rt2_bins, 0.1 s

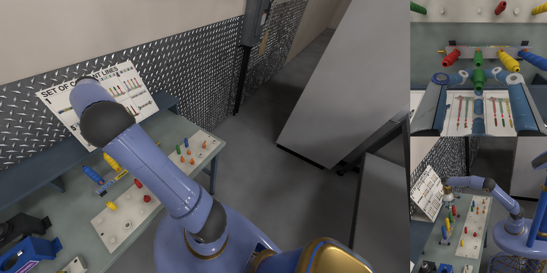R 595 -20 213, 0 0 -100, 49 87 0, 24, tips 0 -19 146, 17 10 146, -17 10 146. Base. Camera -10 90 730, 43 -52 -74, -77 -64 0

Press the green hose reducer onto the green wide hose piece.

0 128 128 118 128 128 128 239 128 128 128 128 128 128 128 128 128 128 128 128
